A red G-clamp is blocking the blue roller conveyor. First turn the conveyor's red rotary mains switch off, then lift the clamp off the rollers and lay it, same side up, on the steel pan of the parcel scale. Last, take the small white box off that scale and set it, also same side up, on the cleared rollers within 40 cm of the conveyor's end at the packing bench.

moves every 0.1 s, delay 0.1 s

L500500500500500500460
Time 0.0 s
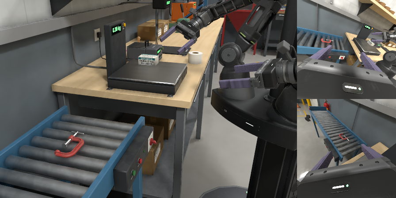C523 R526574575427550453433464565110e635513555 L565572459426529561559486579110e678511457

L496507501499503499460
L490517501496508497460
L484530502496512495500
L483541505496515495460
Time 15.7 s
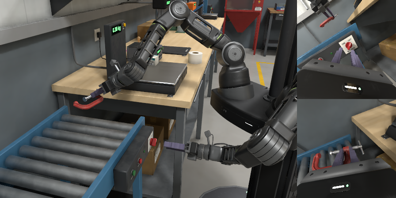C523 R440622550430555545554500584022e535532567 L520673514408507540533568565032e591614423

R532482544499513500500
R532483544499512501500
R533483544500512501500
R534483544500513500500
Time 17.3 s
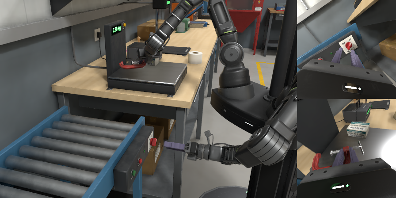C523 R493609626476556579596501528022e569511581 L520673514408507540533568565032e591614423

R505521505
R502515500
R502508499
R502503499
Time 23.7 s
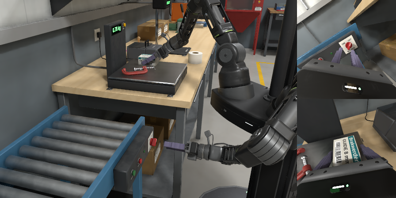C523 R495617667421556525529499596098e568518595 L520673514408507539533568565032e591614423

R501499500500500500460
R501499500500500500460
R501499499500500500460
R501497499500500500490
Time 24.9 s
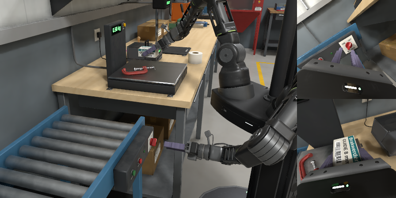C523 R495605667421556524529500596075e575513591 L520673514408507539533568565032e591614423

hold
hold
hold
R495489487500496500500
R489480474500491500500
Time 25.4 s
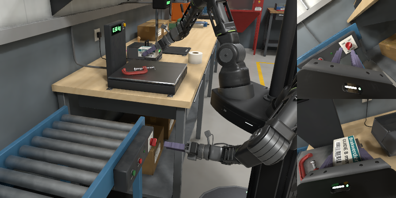C523 R494604665420556522527500596075e576512590 L520673515408507540533568565032e591614423

R484481461500488500500
R480488452500485501500
R479494449500484501500
R479497447500484500500
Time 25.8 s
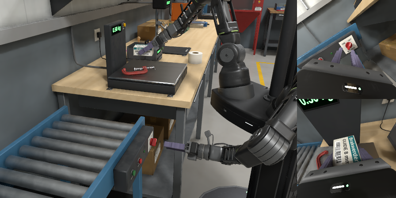C523 R485598645417555505506500600075e580509586 L520673514408507539533568565032e591614423

R480499447500485500500
R480500447500485501500
R480501448499485501500
R481503449499486500500
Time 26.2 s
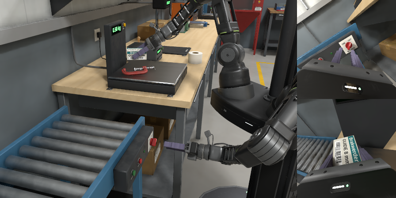C523 R476599622418555486483500599075e579509585 L520673514408507539533568565032e591614423

R481504449500487500500
R481506449500487500500
R481508449500487501500
R481508450500488501500
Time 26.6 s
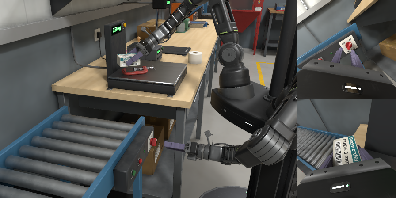C523 R466603599422555470463500593075e574510586 L520673514408507539533568565032e591614423

R481510451499489500500
R480511452499489500500
R480512453500489500500
R480514454500490500500
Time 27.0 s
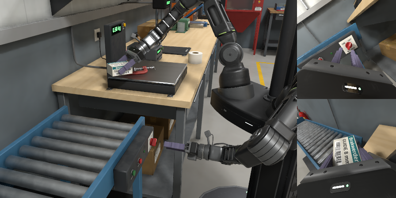C523 R457608577429555456448500585075e564514586 L520673514408507539533568565032e591614423

R480516454500491501500
R479517455500492501500
R479519457500492500500e472519499
R479521458500493500500
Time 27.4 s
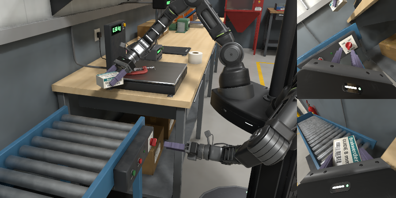C523 R447617557436555446436501577075e552522585 L520673514408507539533568565032e591614423

R479524461500494500500
R479525461500494500500
R479528463501494501500
R479530466501495501500
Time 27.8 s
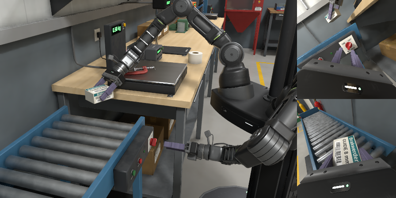C523 R436630540442555440429500570075e538534582 L520673514408507539533568565032e591614423

R480533469500496500500
R481536472500497500500
R485537478501498501500
R489535485
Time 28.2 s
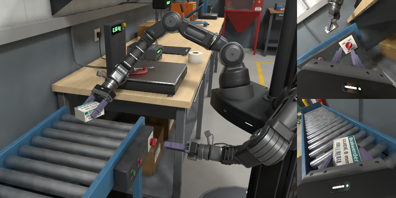C523 R428646527446556437424500566075e526550576 L520674514408507539534568565032e591614423

R494530493500500500500
R498524498500500500500
R500516501
R502509501
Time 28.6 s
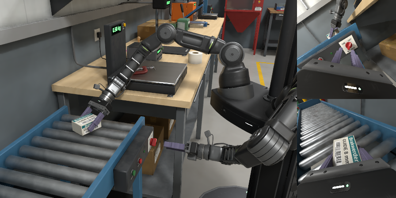C523 R426658524446556437424500565075e522560575 L520673514408507539533568565032e591614423

R502503500
hold
R501498500
hold
hold
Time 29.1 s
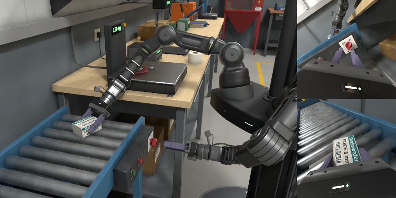C523 R426659524446556437424500565075e522561575 L520673514408507540533568565032e591614423

hold
hold
R502498500
hold
hold
hold
R501498500500500500524
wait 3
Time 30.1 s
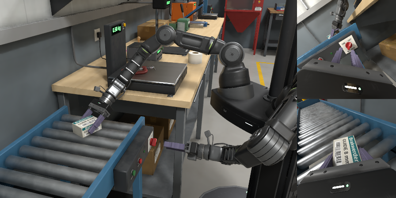C523 R426659524446556437424500565077e522561575 L520673514408507540533568565032e591614423

R502499500
hold
hold
hold
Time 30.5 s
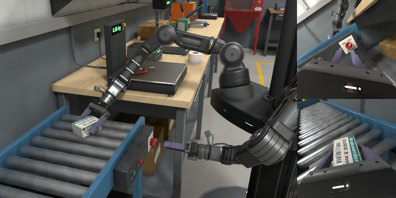C523 R426659525446556437424500565099e522561575 L520673514408507540533568565032e591614423

R503493502
R506482505
R509471509
R512465512
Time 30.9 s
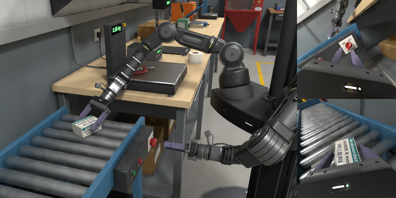C523 R428652527446556437424500566099e525554577 L520673514408507540533568565032e591614423

R514463514
R515463516
R515467516
R515473515
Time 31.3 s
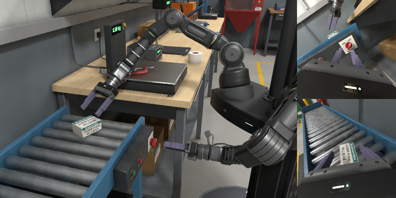C523 R434637534445556438425500566099e533540580 L520673514408507540533568565032e591614423

R513478513
R510482511
R507488507
hold
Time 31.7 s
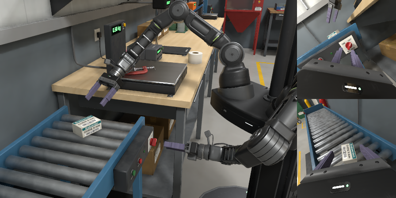C523 R438629539446556437425500566099e538534581 L520673514408507540533568565032e591614423

hold
hold
hold
R502498500
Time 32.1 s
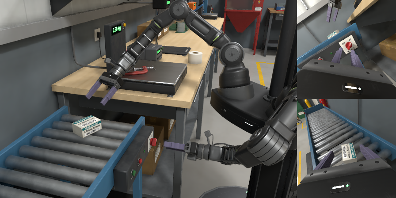C523 R438629539446556437424500565099e538534581 L520673514408507540533568565032e591614423

hold
hold
R501499499
hold
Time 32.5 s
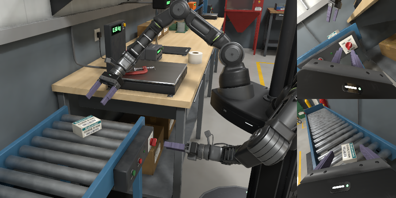C523 R438629539446556437424500565099e538534581 L520673514408507540533568565032e591614423

hold
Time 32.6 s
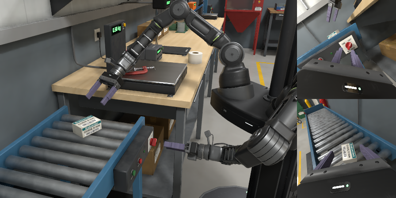C523 R438629539446556437424500565099e538534581 L520673514408507540533568565032e591614423

hold
hold
hold
hold
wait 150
done
